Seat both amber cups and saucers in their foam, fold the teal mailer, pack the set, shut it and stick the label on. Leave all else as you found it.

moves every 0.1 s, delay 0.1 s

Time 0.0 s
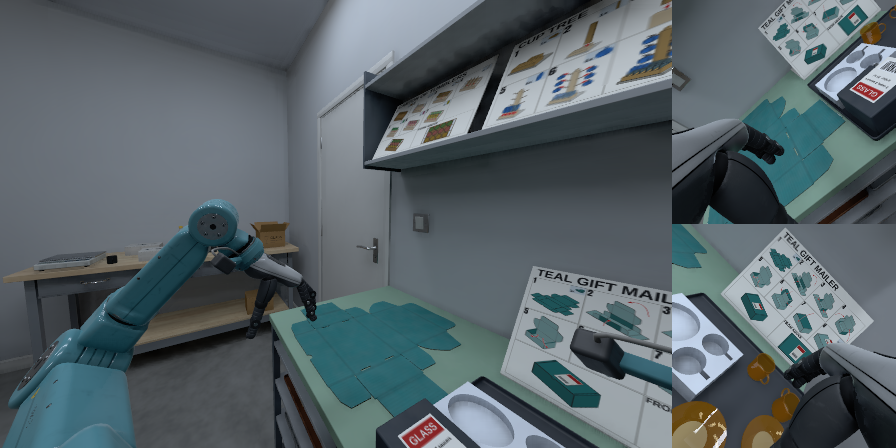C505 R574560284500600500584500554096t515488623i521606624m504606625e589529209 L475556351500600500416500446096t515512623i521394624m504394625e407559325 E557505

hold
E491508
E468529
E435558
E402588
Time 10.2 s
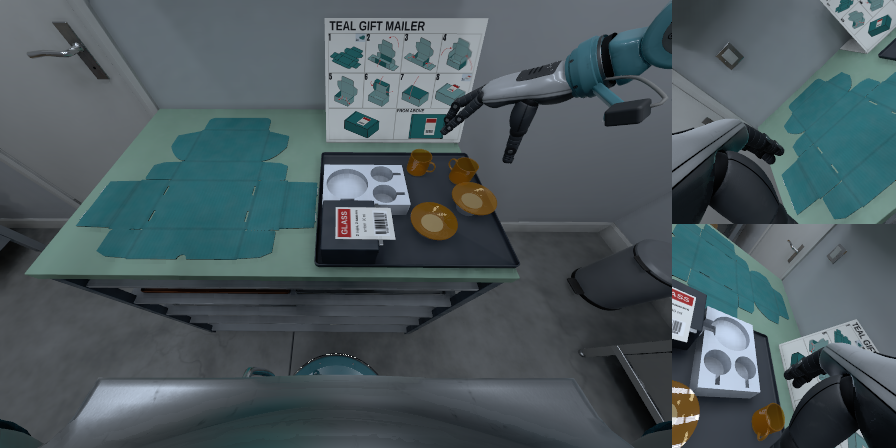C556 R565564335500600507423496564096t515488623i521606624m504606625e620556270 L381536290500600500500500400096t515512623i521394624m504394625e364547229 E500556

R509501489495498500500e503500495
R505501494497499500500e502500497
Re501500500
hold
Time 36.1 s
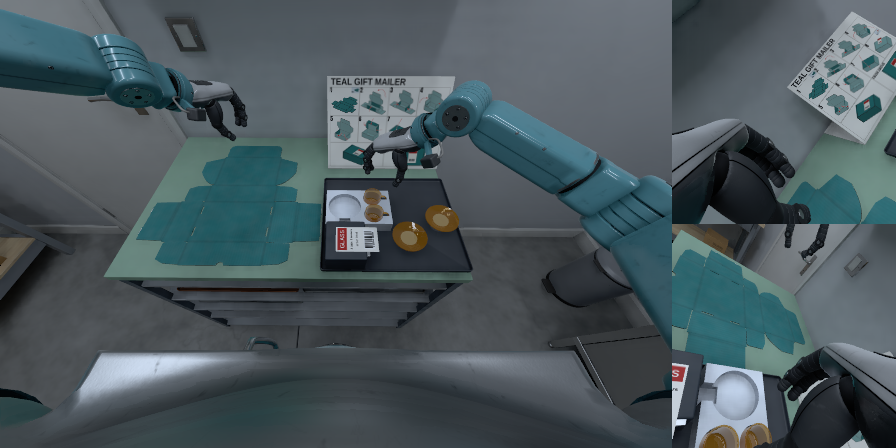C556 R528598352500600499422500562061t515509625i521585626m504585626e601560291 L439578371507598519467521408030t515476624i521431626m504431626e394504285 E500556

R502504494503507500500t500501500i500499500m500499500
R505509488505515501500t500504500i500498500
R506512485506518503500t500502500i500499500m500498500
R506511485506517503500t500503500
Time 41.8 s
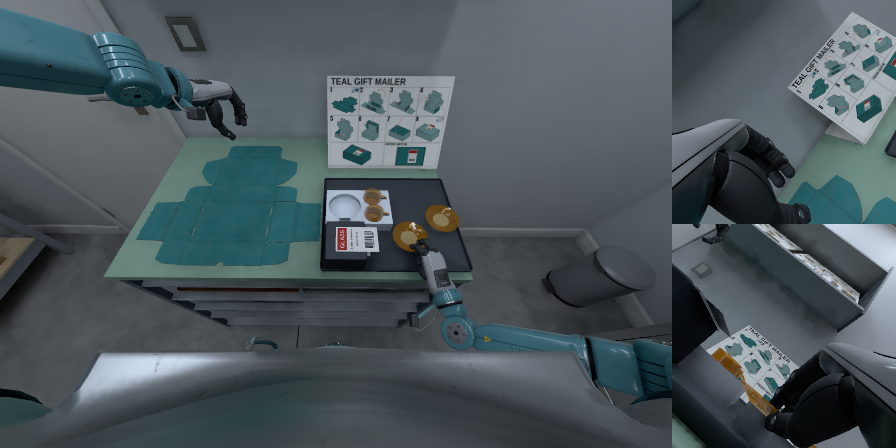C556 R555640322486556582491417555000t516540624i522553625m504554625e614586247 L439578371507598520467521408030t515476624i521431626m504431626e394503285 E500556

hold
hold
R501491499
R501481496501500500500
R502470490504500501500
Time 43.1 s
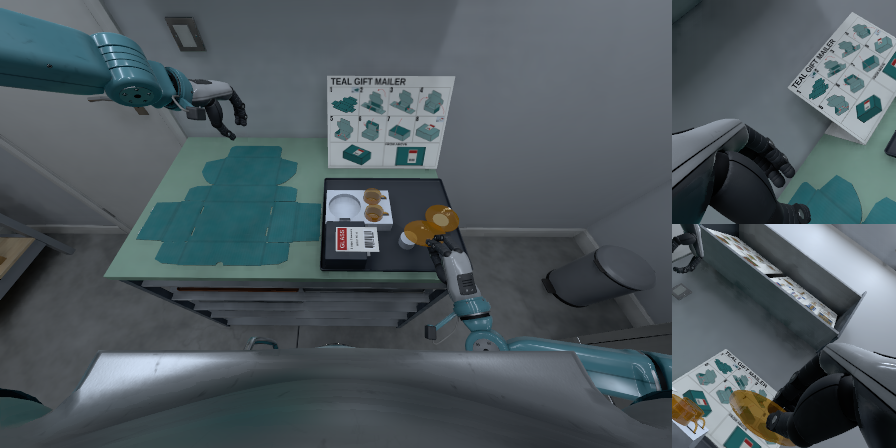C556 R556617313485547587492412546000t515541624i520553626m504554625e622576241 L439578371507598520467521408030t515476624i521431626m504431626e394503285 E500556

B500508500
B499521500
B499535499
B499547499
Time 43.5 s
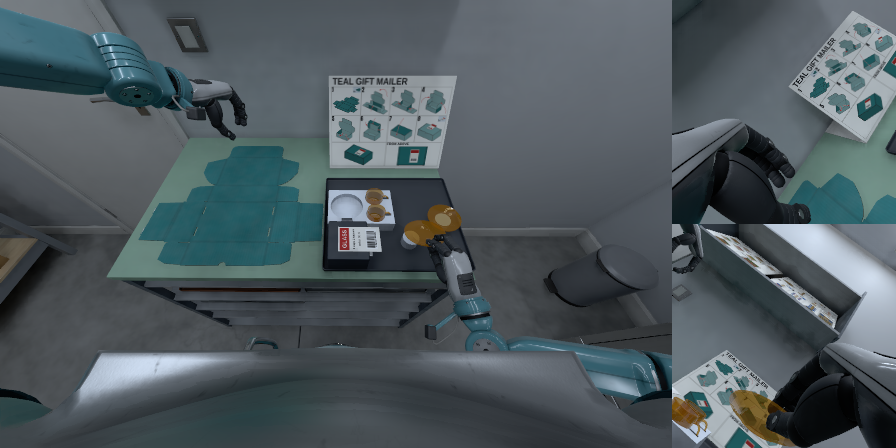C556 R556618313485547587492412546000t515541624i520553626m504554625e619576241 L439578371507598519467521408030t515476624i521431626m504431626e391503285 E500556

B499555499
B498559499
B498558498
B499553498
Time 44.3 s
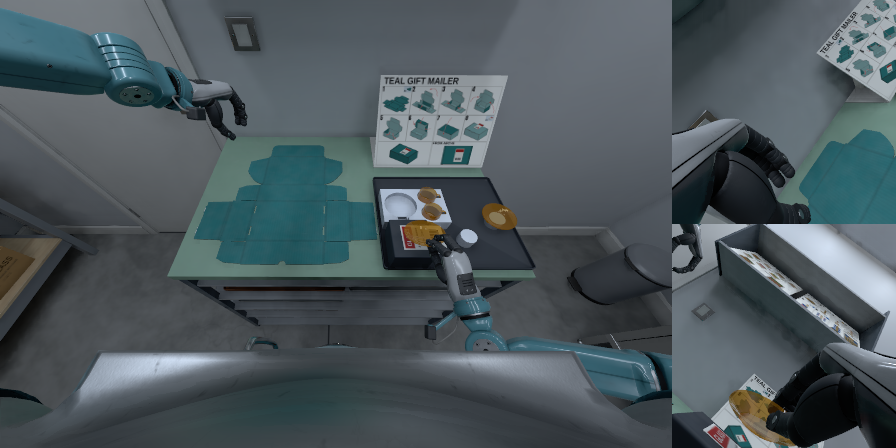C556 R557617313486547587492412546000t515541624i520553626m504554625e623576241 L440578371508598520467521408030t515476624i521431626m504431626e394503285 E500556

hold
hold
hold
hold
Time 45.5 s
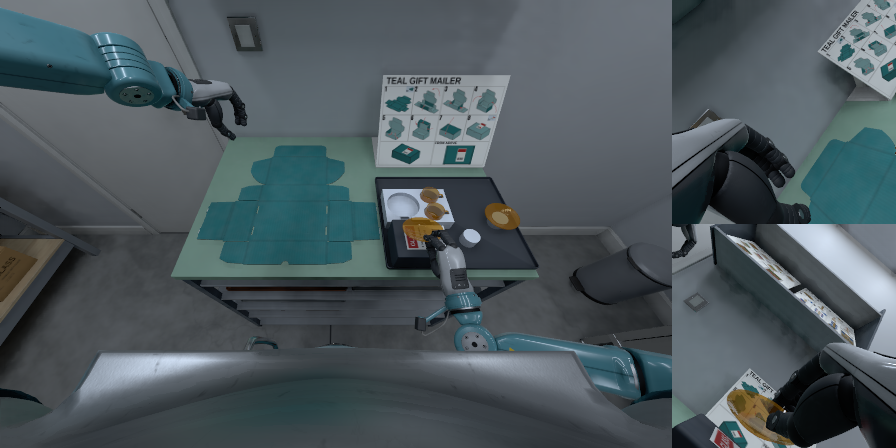C556 R555618319498548588499412547000t515541624i520553625m504554625e615585244 L439578371507598520467521408030t515476624i521431626m504431626e394503285 E500556

R489499528500520500500
R489500527500520501500
R489500528499520501500
R490500528499519500500e457520522
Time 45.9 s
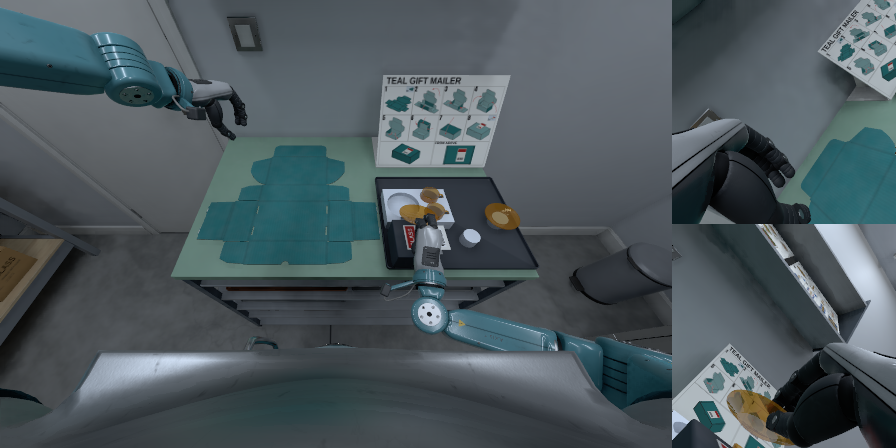C556 R551618331523548585513412546000t515541624i520553625m504554625e599598250 L439578371507598520467521408030t515476624i521431626m504431626e394503285 E500556

R490499528499519500500
R490499529499519500500
R490500529499519500500
R490500528499519500500
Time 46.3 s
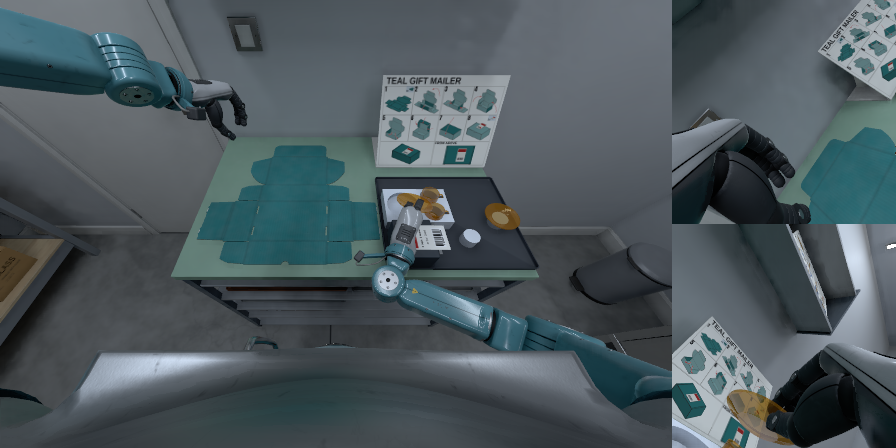C556 R548618343545549574526413542000t515541624i520553625m504554625e579603260 L439578371507598520467521408030t515476624i521431626m504431626e394503285 E500556

R491502526499520501500
R492507522500518501500
R494523516500512500500
R496536511
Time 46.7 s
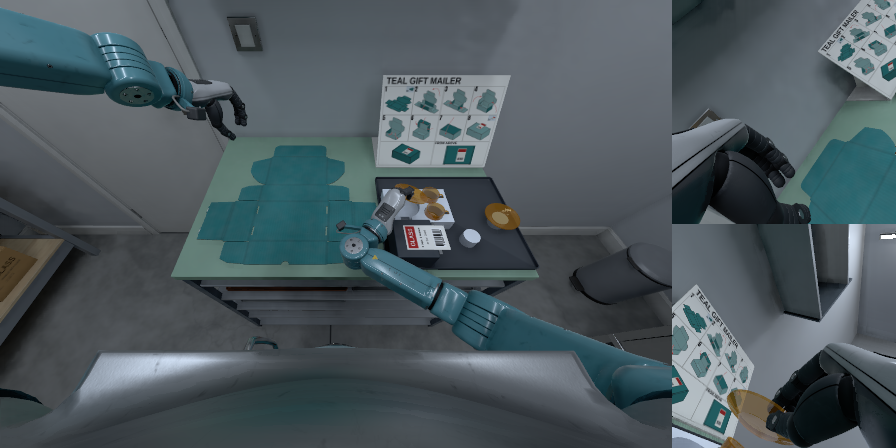C556 R545620353563550559536413534000t515541624i520553625m504554625e557602269 L439578371507598520467521408030t515476624i521431626m504431626e394503285 E500556

R498528505
R500511501
hold
hold
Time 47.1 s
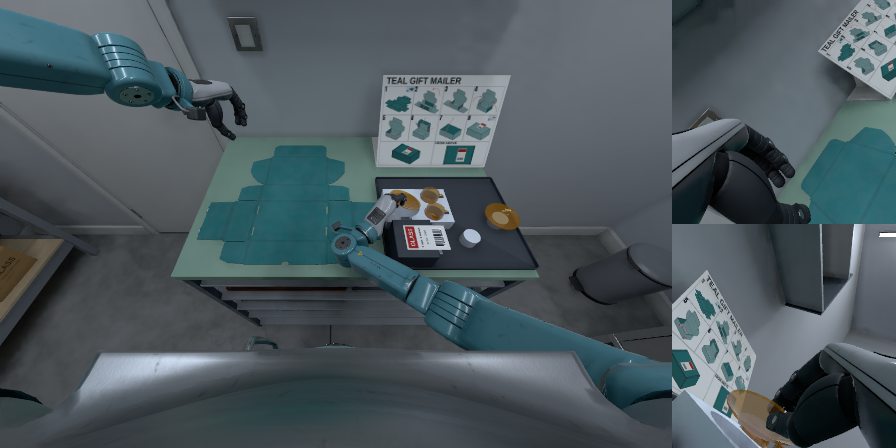C556 R544629355565549558537413533000t515541624i520553625m504554625e552601270 L439578371507598520467521408030t515476624i521431626m504431626e394503285 E500556

R500502502
R499504504499500501500
R499507504498500502500
R501510502497500504500
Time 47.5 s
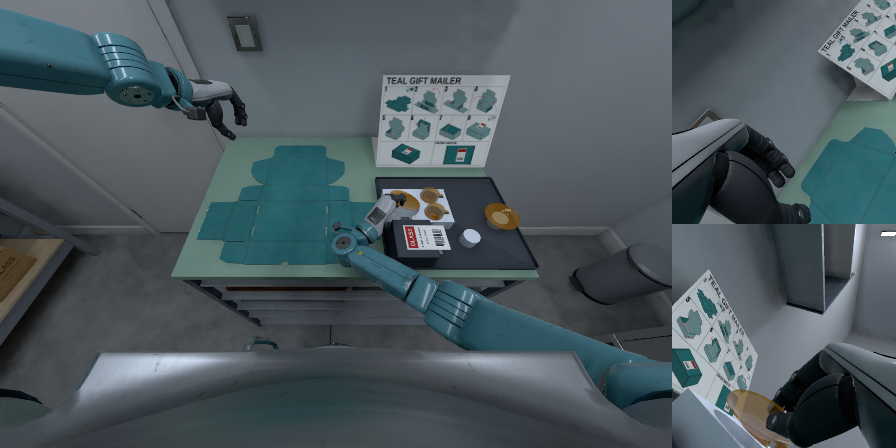C556 R544631356564551558538414534000t515541624i520553625m504554625e551600271 L439578371507598520467521408030t515476624i521431626m504431626e394503285 E500556

R502510502494500506500
R501508501493500508500
R500505501495500506500
hold
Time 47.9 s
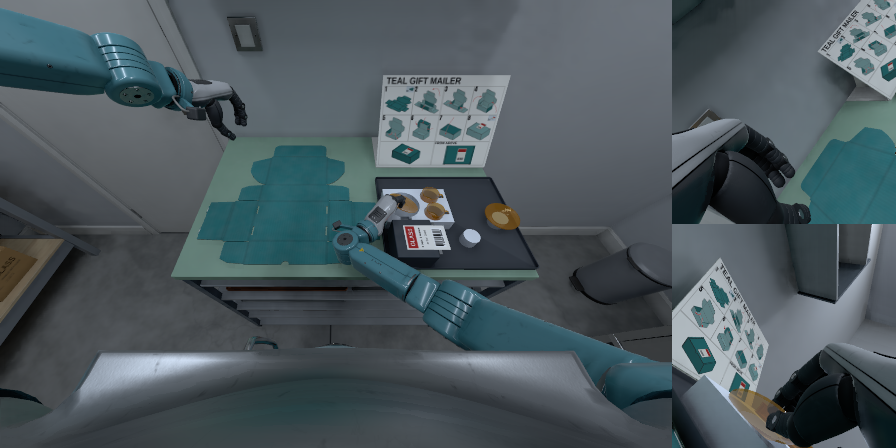C556 R545635356559561553545421540000t515541624i520553625m504554625e552601270 L439578371507598520467521408030t515476624i521431626m504431626e394503285 E500556

Rt502515494m500495498
hold
hold
R501499500t502511496i500490496m501496499
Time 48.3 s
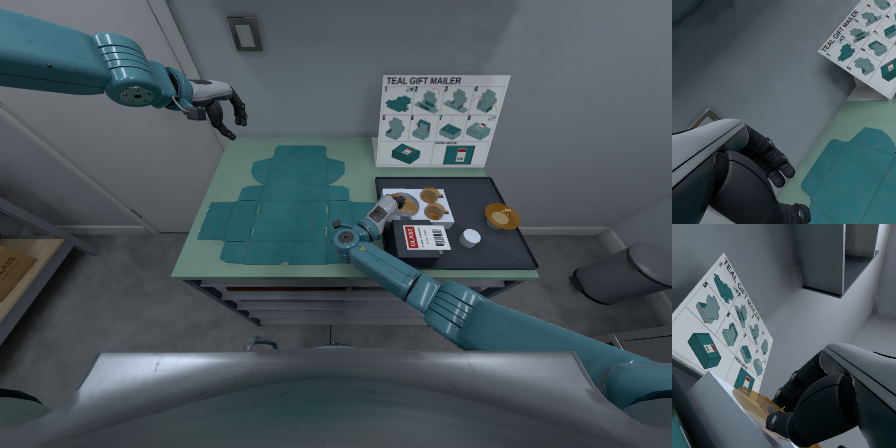C556 R545635356559562553546421541000t515541624i520553625m503554625e552601270 L439578371507598520467521408030t515476624i521431626m504431626e394503285 E500556

R502498501t501504499i500496499m500499500
R502498502t500499500i500501500m500501500
R501497501i499501500m500501499
R498498498t500498499i499502499m500502499
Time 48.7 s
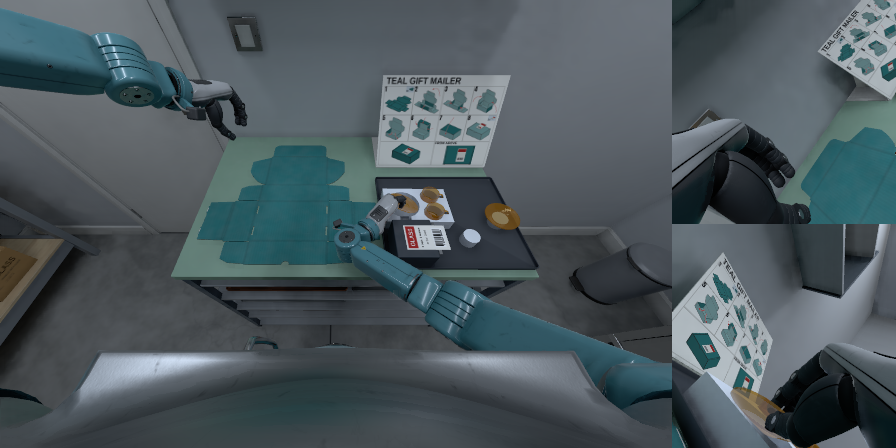C556 R545634357559562553546421541001t515539624i521554626m504555626e553601270 L439578371507598520467521408030t515476624i521431626m504431626e394503285 E500556

R494499494t500498500i500502500m500503500
R491500492t500496500i500504500m500504500
R491497492
R491484492t500498500m500502500e504501499
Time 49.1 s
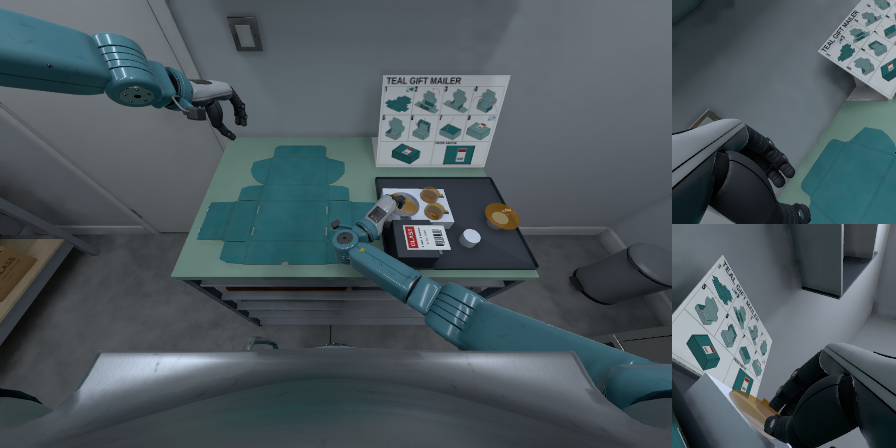C556 R543634354559562553546421541007t515536624i520557625m504558625e552602269 L439578371507598520467521408030t515476624i521431626m504431626e394503285 E500556

R491469492e510501500
R497458491500499500500i500502500m500501500
R506457489500498500500i501502500
R527473487501496499500t500499500
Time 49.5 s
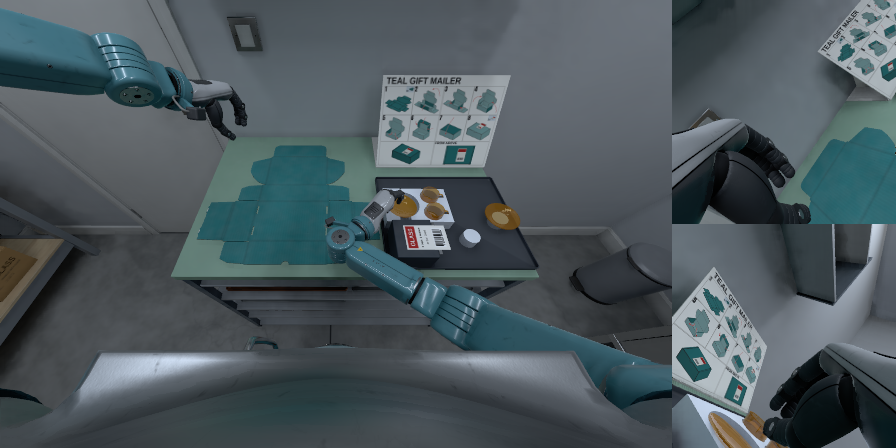C556 R540620350558562553546421542010t515535624i520559625m504560625e559602268 L440578371507598519467521408030t515476624i521431626m504431626e394503285 E500556

R546492485501493498500
R555501484501492498500e566499475
R556502484502491499500e566492474
R555502485502491499500e563485472
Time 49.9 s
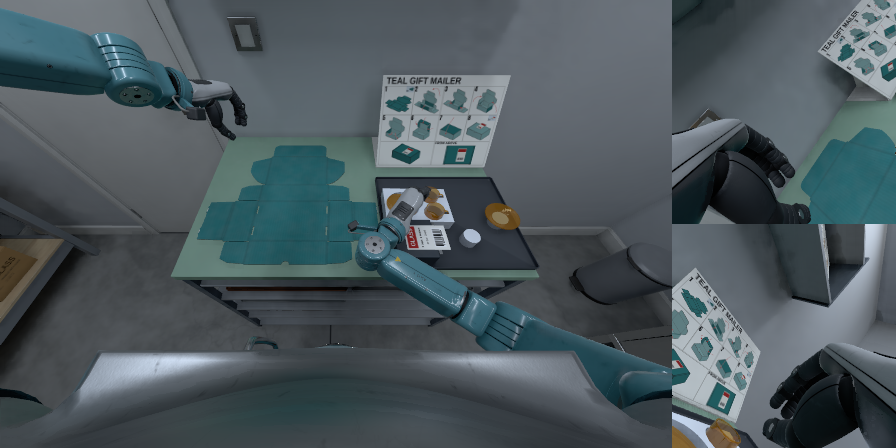C556 R558616344553560560540420545012t515534624i521560626m504560625e585602258 L439578371507598520467521408030t515476624i521431626m504431626e394503285 E500556

R555503485501492499500e560479472
R555503485501492499500e556472472
R555503485501491499500e553466473
R555502485501491499500e549460475
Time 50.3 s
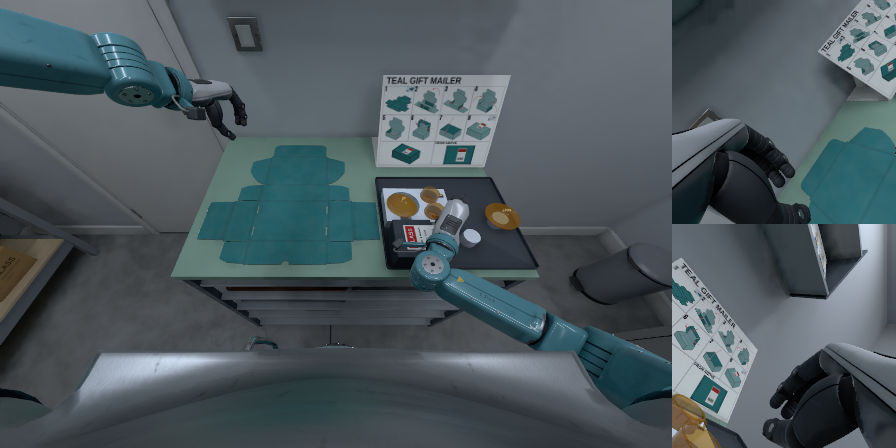C556 R581617338545559567533419549012t515534624i521560626m504560625e609591246 L439578371507598520467521408030t515476624i521431626m504431626e394503285 E500556

R555502484501492499500e544457478
R555502485502492500500e537455481
R554503485501492500500t500498501i500502500m500502500e530455485
R548506487501492499500
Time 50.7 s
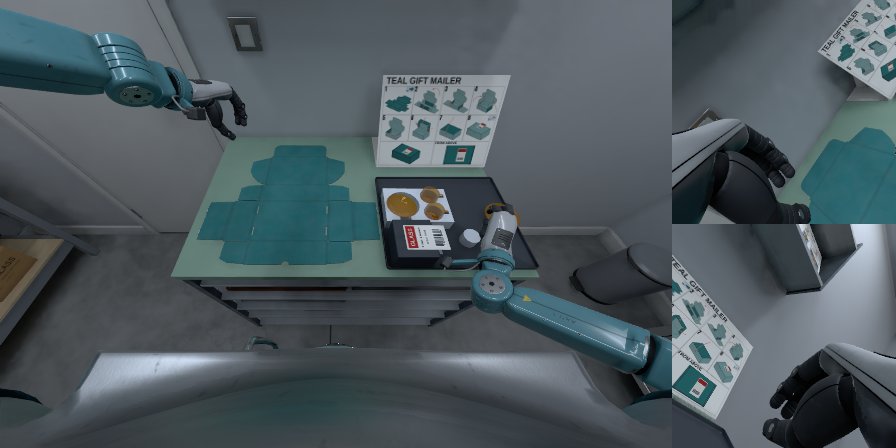C556 R604618332536557574526418551012t515534624i521560626m504560625e625572238 L439578371507598520467521408030t515476624i521431626m504431626e394503285 E500556

R539511489501494499500t500497500i500503500m500503500
R524517494t500495500i500504500m500505500
R511521499500499500500t500498500i500502500m500502500
R504529507t500496500i500504500m500504500
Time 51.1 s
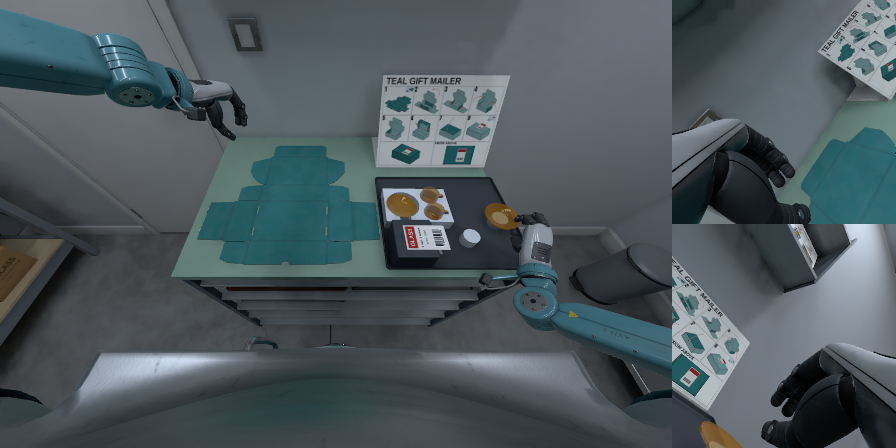C556 R618623329531556577521417552020t515530624i521564625m504564625e627568236 L439578371507598520467521408030t515476624i521431626m504431626e394504285 E500556

R505533512
R503523510
R501508504
hold
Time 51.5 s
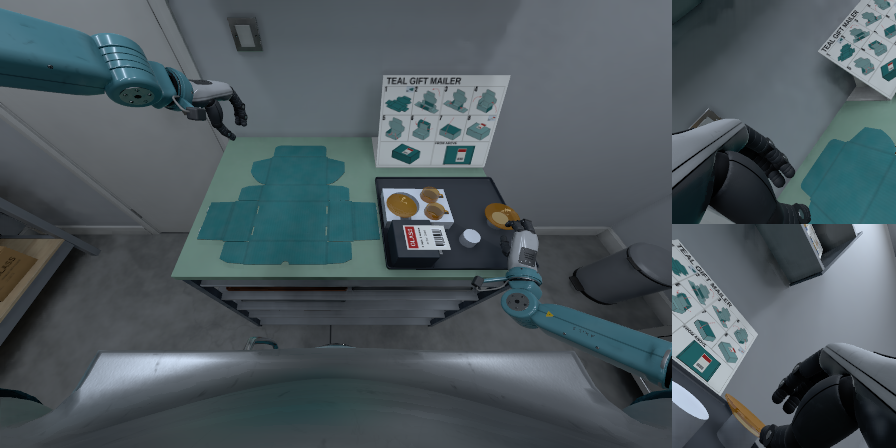C556 R619634332531556577521417552025t514527624i521567626m504567625e623576237 L439578371507598519467521408030t515476624i521431626m504431626e394503285 E500556

hold
R500500500
R501502502
R505508509
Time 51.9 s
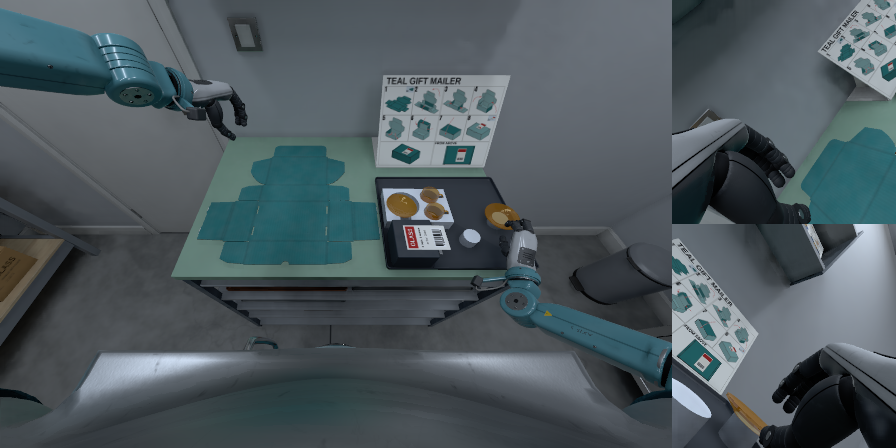C556 R620634332531556577521417552026t514527624i521567626m504567625e623577238 L439578371507598520467521408030t515476624i521431626m504431626e394504285 E500556

R509514517
R509515519
R507512516
R504506508
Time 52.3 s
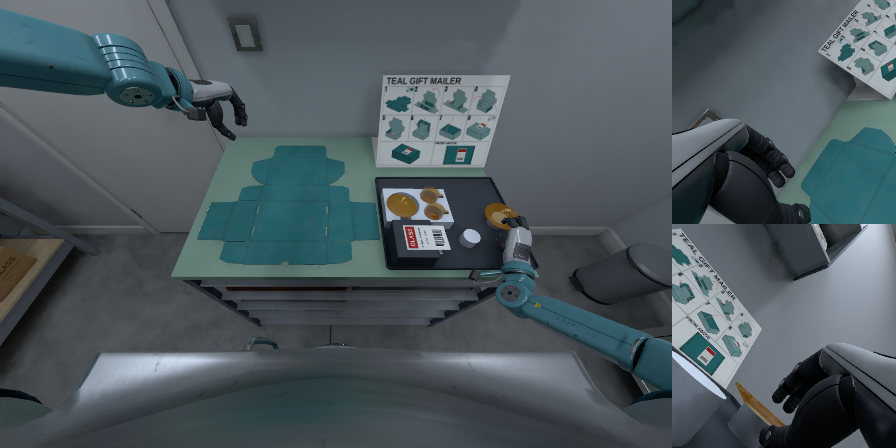C556 R623639339531556577521417552026t514527624i521567626m504567625e618582242 L439578371507598519467521408030t515476624i521431626m504431626e394503285 E500556

R501502502
hold
Rt501503500i500497500m501498500
Rt501506500i500495500m501495500
Ri500494500
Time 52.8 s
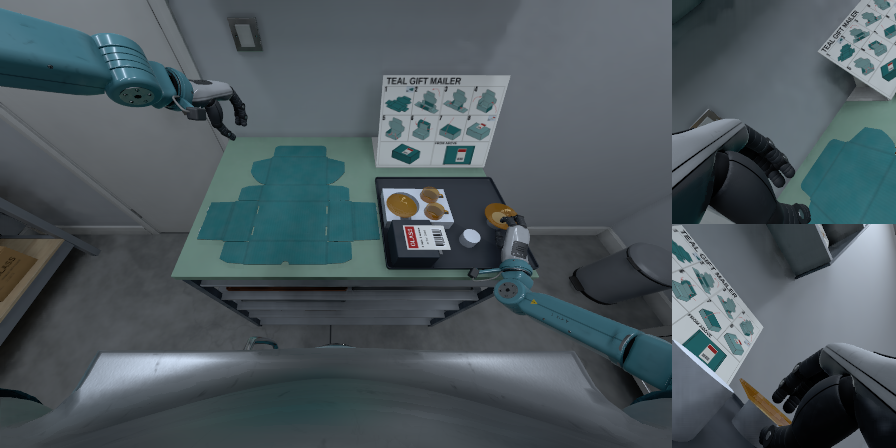C556 R623640340531556577521417552023t515528624i521566626m504566625e618582242 L439578371507598520467521408030t515476624i521431626m504431626e394504285 E500556

Rt500505500i500494500m500495500
Rt500504500i500494500m500495500
Rt500504500i500494500m500495500
Rt500504500i500494500m500495500
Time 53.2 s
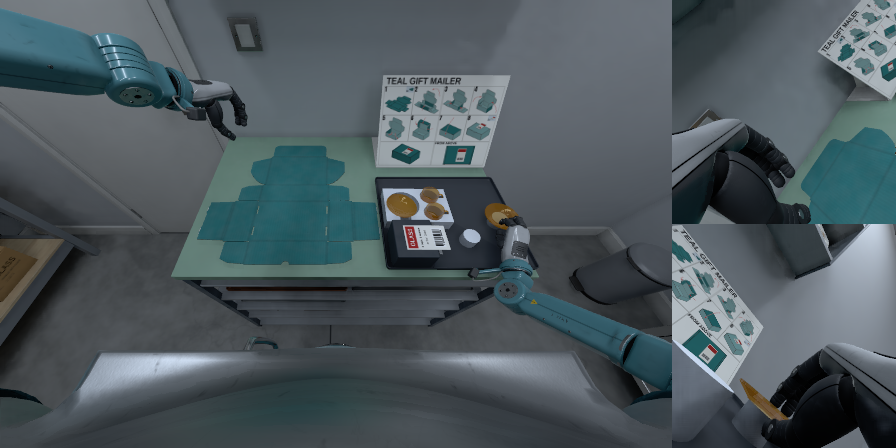C556 R623640340531556577521417552010t515534624i521559626m504560625e618582242 L439578371507598520467521408030t515476624i521431626m504431626e394504285 E500556

Rt500504500i500494500m500495500
Rt500504500i500499499m500495500
Rt500504500i500500499m500495500
Rt500503499i500495498m500499499
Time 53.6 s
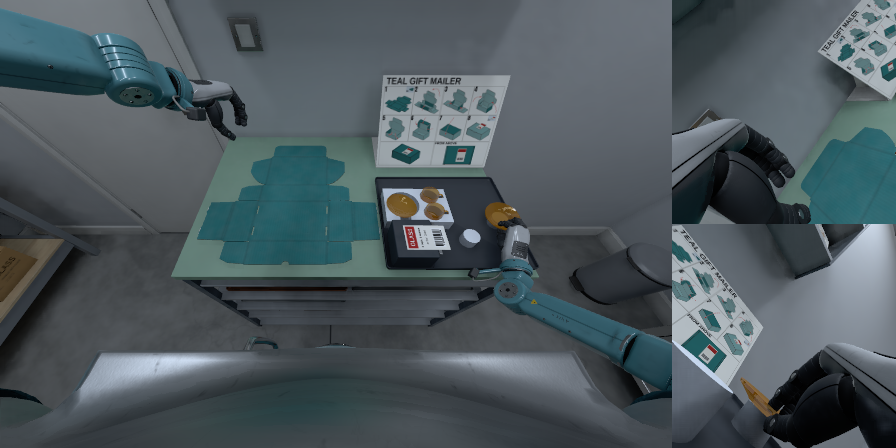C556 R623640340531556577521417552003t515538625i521555626m504555626e618582242 L439578371507598520467521408030t515476624i521431626m504431626e394504285 E500556

Rt501509496i499489497m500498498
Rt501515494i499485496m500496497
Rt502517493i499486495m500494497
hold
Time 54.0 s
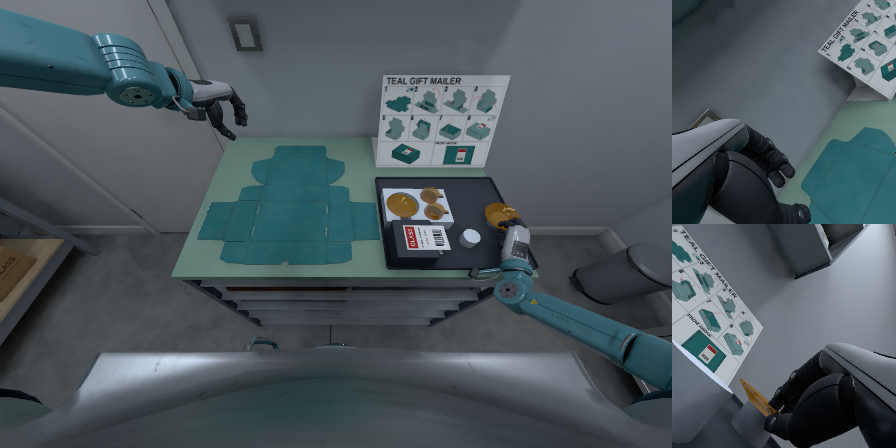C556 R623640340531556577521417552000t516539624i522553626m504554625e618582242 L439578371507598520467521408030t515476624i521431626m504431626e394504285 E500556

Ri498487494
hold
R500502500
hold
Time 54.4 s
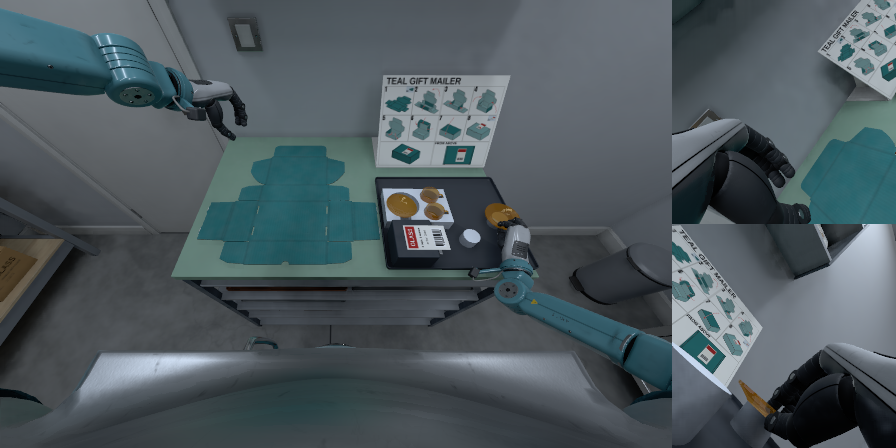C556 R623640340531556577521417552000t516539624i522553626m504554625e618582242 L439578371507598520467521408030t515476624i521431626m504431626e394504285 E500556

R500500500
R499490497500500500500
R497476494502500499500
R495463488504500498500
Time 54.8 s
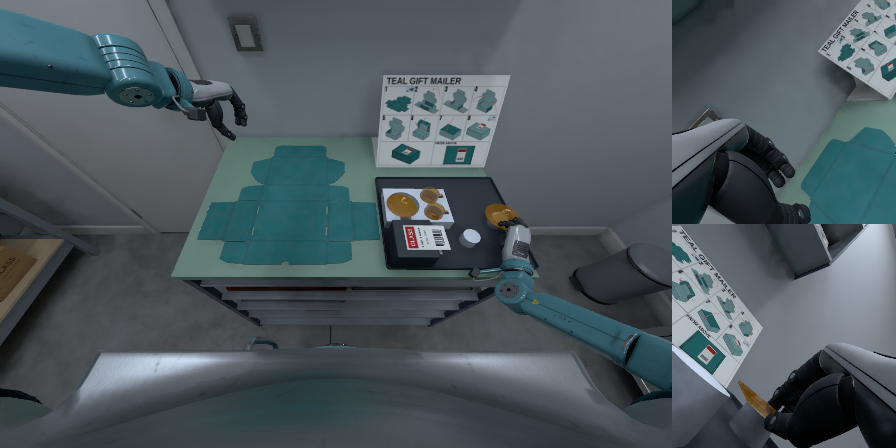C556 R623637339531556577521417551000t516539624i522552625m504554625e620579240 L439578371507598519467521408030t515476624i521431626m504431626e394503285 E500556

R490457484506500497500e518474491
R478461488506503497500
R464471496505505498500
R454484506502507500500
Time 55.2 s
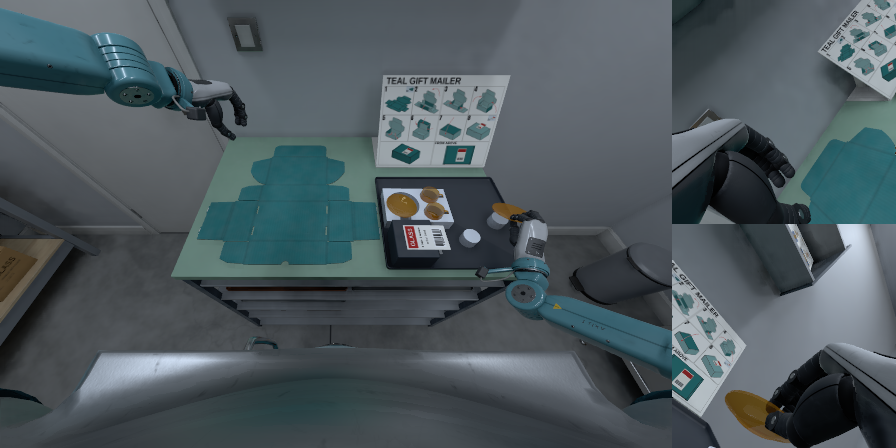C556 R616620334535549580519413545000t516540623i522552626m504554625e624574238 L439578371507598520467521408030t515476624i521431626m504431626e394503285 E500556

R449493514501509500500
R447499517500509500500
R447500517500508500500e461539522
R447500516500508500500e457534525
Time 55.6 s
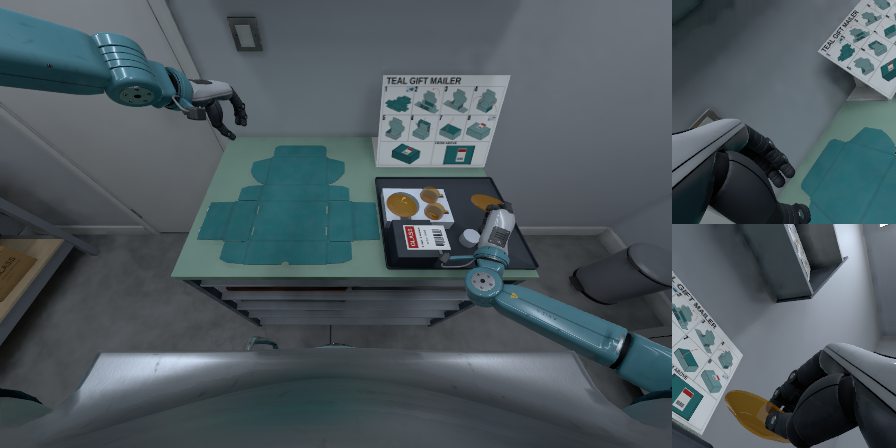C556 R595618339545548575525412541000t516540623i522552626m504554625e611590244 L439578371507598520467521408030t515476624i521431626m504431626e394503285 E500556

R447499516500509500500e451531526
R447499516499509501500e447527526
R447500517499508501500e444522527
R447500517500508500500e442516528
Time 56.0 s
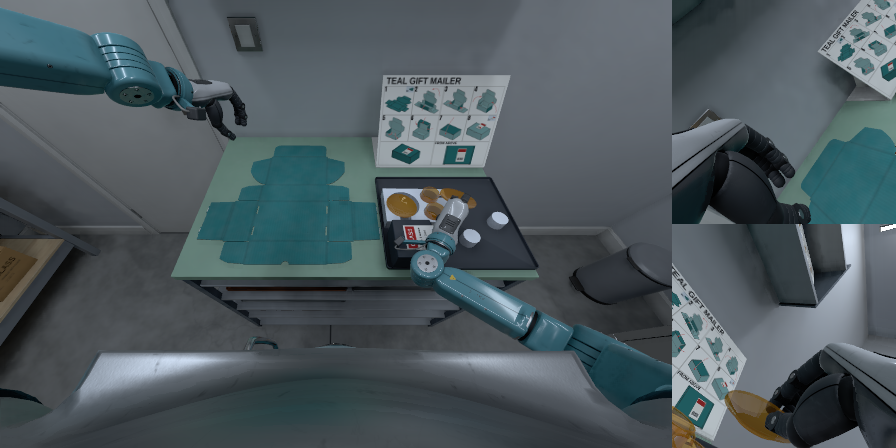C556 R574618346554549568531413538000t516540623i522552626m504554625e589601256 L439578371507598520467521408030t515476624i521431626m504431626e394503285 E500556

R448500516500509500500e439509528
R448502516499509501500e436502528
R450506515499508501500
R464522511499505500500
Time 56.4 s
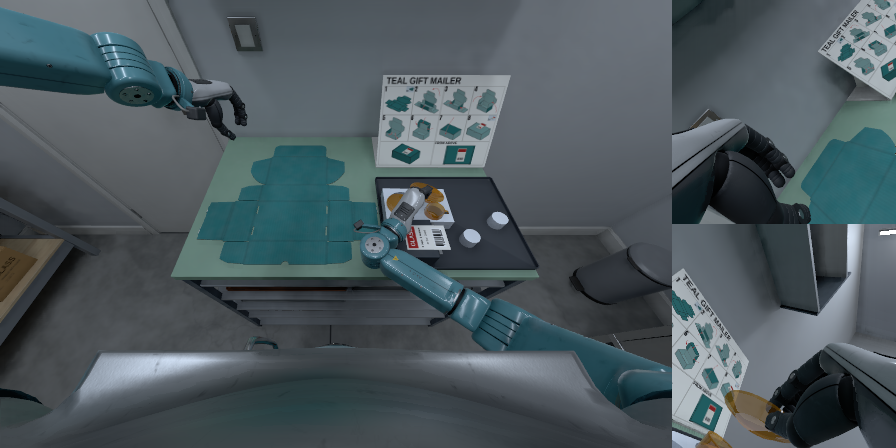C556 R552618353563550560536413534000t516540623i522552626m504554625e562603267 L439578371507598520467521408030t515476624i521431626m504431626e394503285 E500556

R481536506500502500500
R494529501
R499511500500500501500
hold
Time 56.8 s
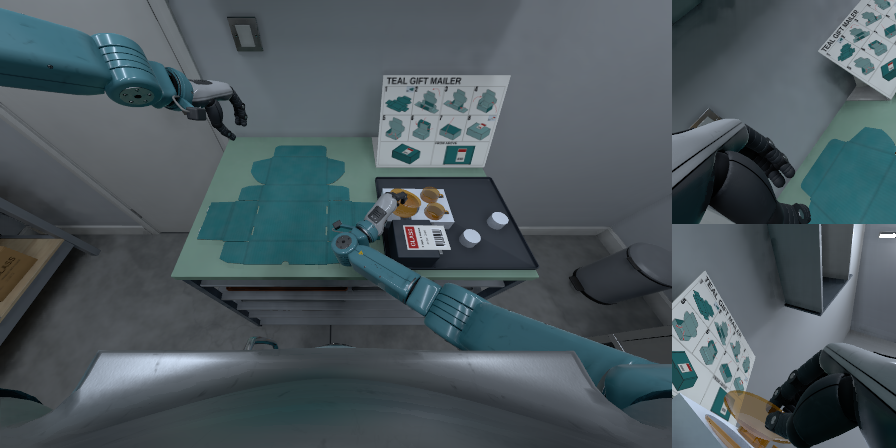C556 R544629355565549558537413533000t516540623i522552626m504554625e552601269 L439578371507598520467521408030t515476624i521431626m504431626e394503285 E500556

R500500500
R500501500499500500500
R498506500498500501500
R497510500497500503500e497498503
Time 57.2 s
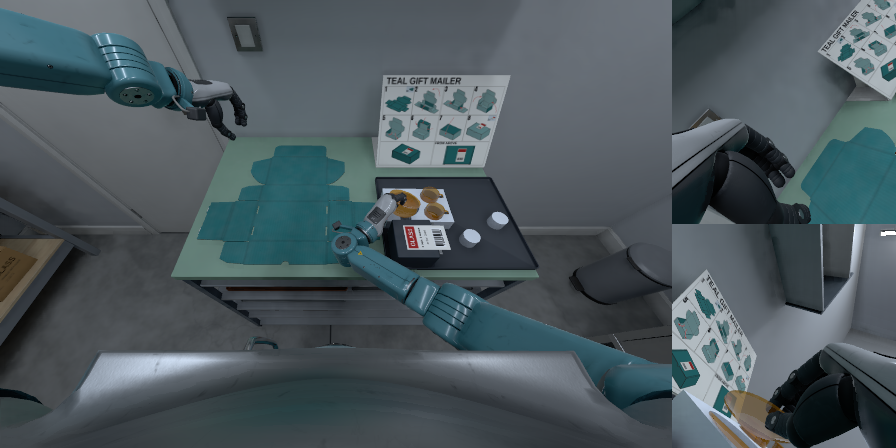C556 R544629355565550557537414534000t516540623i522552626m504554625e551601269 L439578371507598520467521408030t515476624i521431626m504431626e394503285 E500556

R498511500495500506500e500499503
R500510500494500507500m500494496e504500502
R501508500495500506500e504501501
R502505502497500503500e503500501
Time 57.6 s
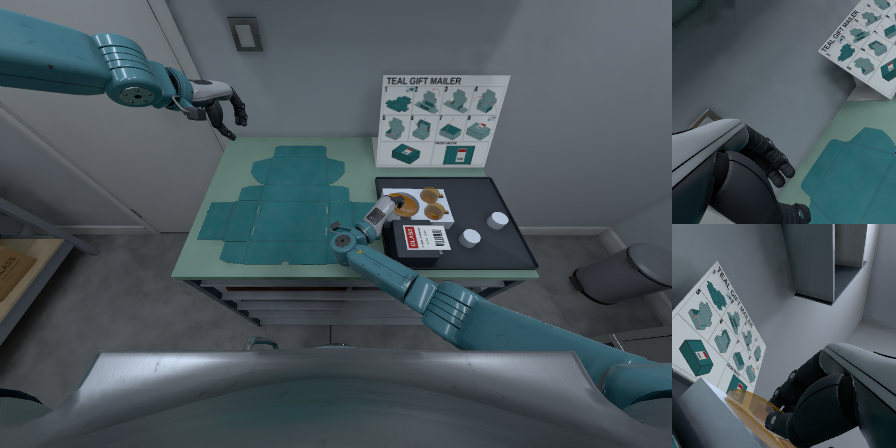C556 R544634355560559554544419539000t516540623i522552626m504554624e552601270 L439578371507598520467521408030t515476624i521431626m504431626e394503285 E500556

R503503502
R503502502499500501500
R502501502
R501501501
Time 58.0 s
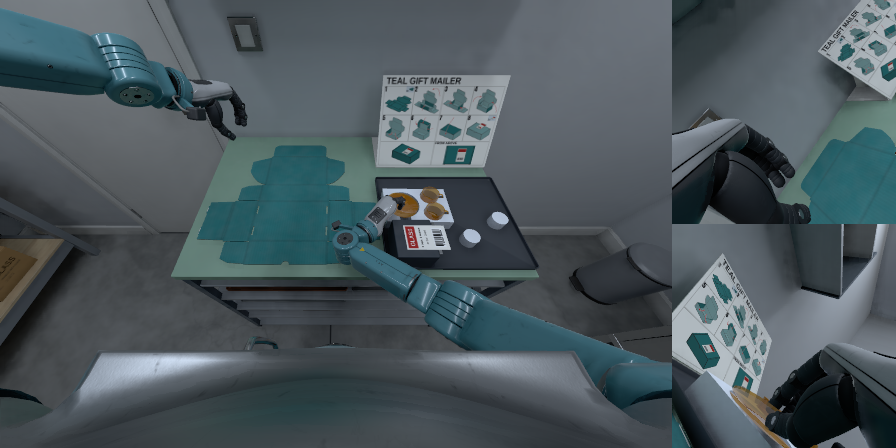C556 R544635355559562552546421541000t516540623i522552626m504554624e553601270 L439578371507598520467521408030t515476624i521431626m504431626e394503285 E500556

hold
hold
hold
R498500498
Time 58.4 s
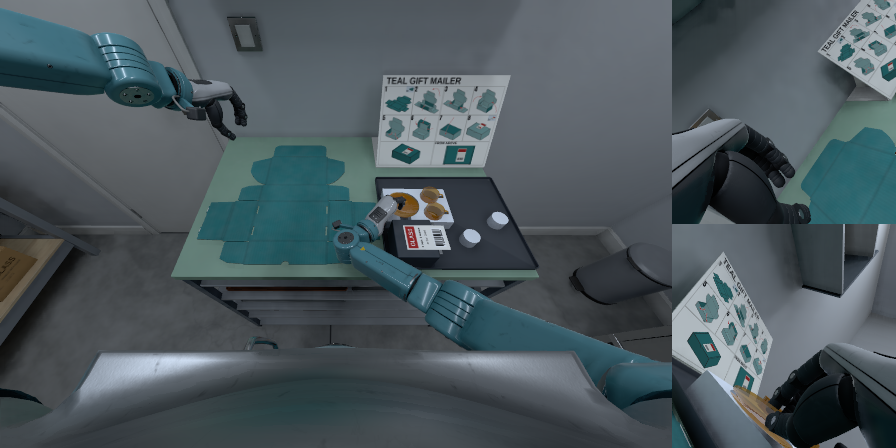C556 R545635356559562552546421541000t516540624i522552626m504554624e553601270 L439578371507598520467521408030t515476624i521431626m504431626e394503285 E500556

R497500497
R497502498
R499504499i497486494m501495498
R500505500
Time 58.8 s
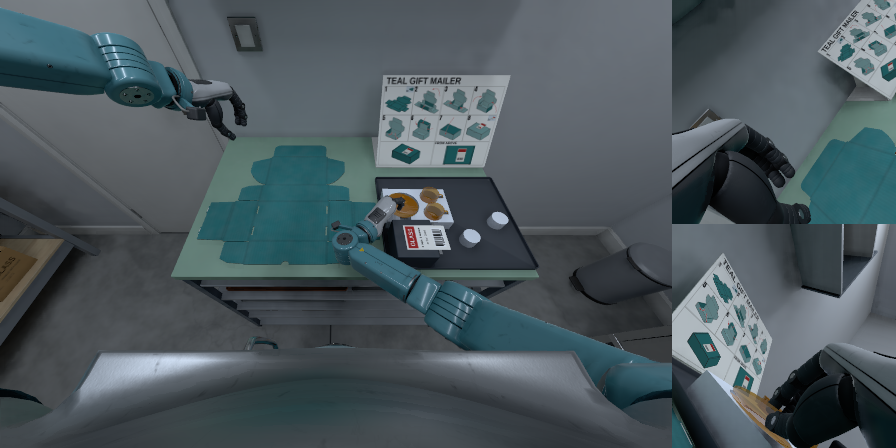C556 R544635355559561553546421541000t516540623i522552626m504554624e552601270 L439578371507598520467521408030t515476624i521431626m504431626e394503285 E500556

R500499500
hold
R501499500i502487495
hold
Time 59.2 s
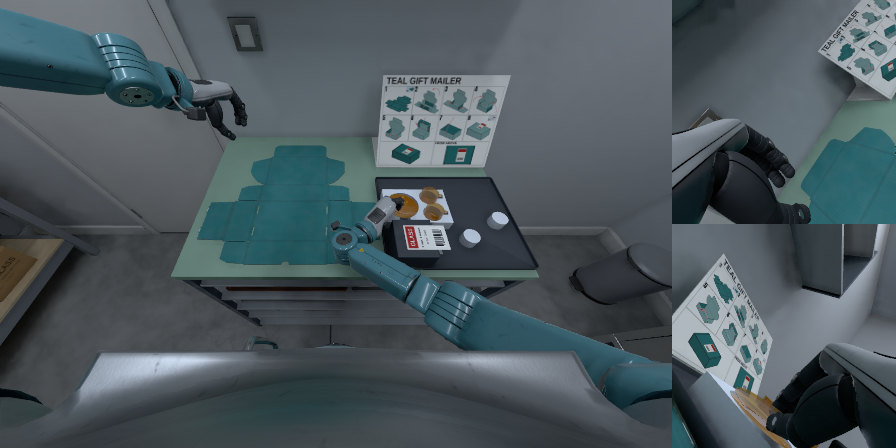C556 R544635355559562552546421541000t514540623i518552625m504553624e552601270 L439578371507598519467521408030t515476624i521431626m504431626e394503285 E500556

hold
hold
Ri498486494
R501500501
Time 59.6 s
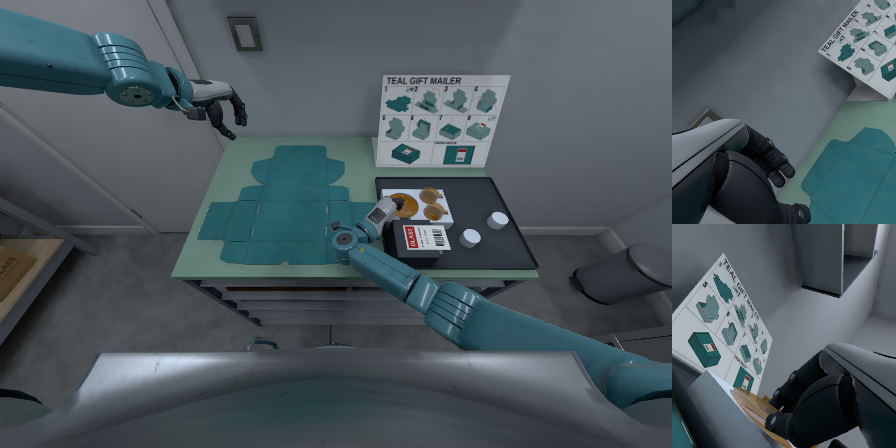C556 R544635355559562552546421541000t515539624i522552626m504554624e552601270 L439578371507598520467521408030t515476624i521431626m504431626e394503285 E500556

R502501502
R503502502
R503503502
R502502502
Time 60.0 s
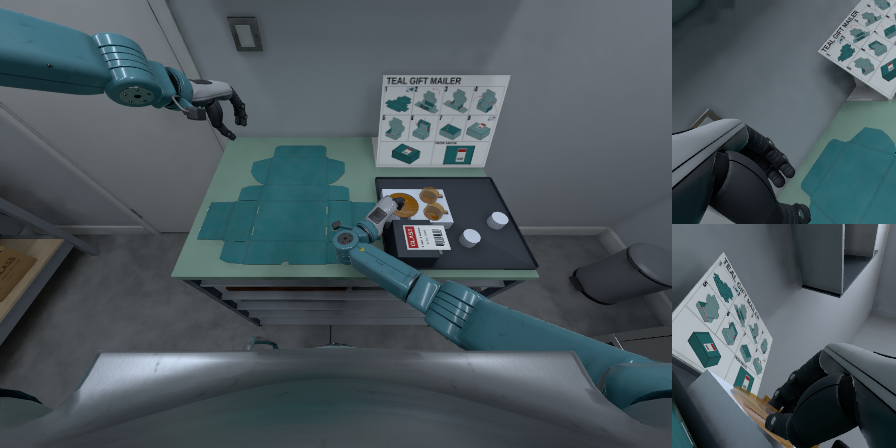C556 R545636355559562552546421541000t515539624i522552626m504554624e552601270 L439578371507598520467521408030t515476624i521431626m504431626e394503285 E500556

hold
hold
hold
R501499501t501508497i499493497m500498499
R502498502t500501500i500499500m500499500
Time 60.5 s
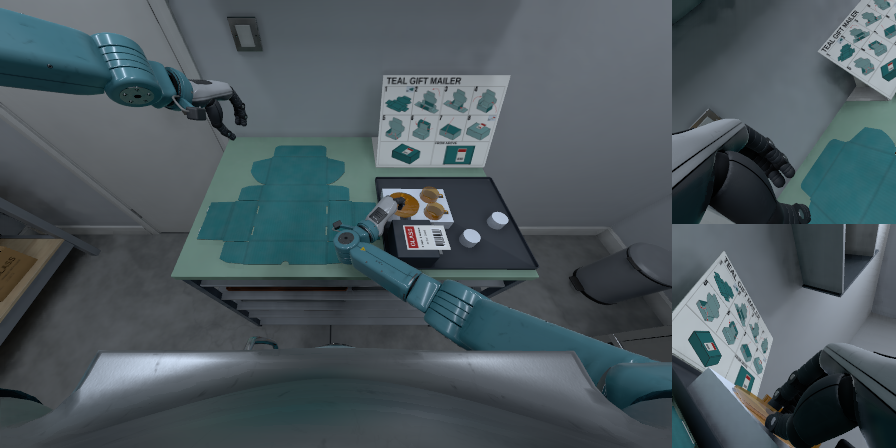C556 R545636356559562552546421541000t515539624i522552626m504553624e552601271 L439578371507598520467521408030t515476624i521431626m504431626e394503285 E500556

R502498502t500499500i500501500m500501500
R501498501t500499500i500502500m500502500
R498498498t500499500i500503500m500503500
R496498496t500498500i500503500m500504500
